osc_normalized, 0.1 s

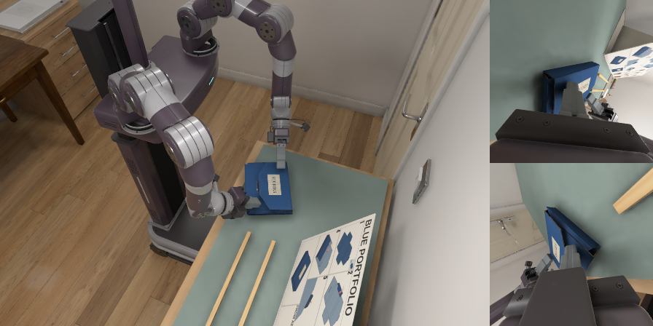R 410 -195 52, 50 62 -61, -38 -47 -80, 0. L 441 -28 59, 28 -73 -62, 22 -57 79, 0. Base. Camera 624 -752 1012, -25 57 -79, 93 38 -2

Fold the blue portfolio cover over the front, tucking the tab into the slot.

[0.000, 0.000, 0.000, 0.000, 0.000, 0.000, 1.00, 0.000, 0.000, 0.000, 0.000, 0.000, 0.000, 1.00, 0.000, 0.000, 0.000]
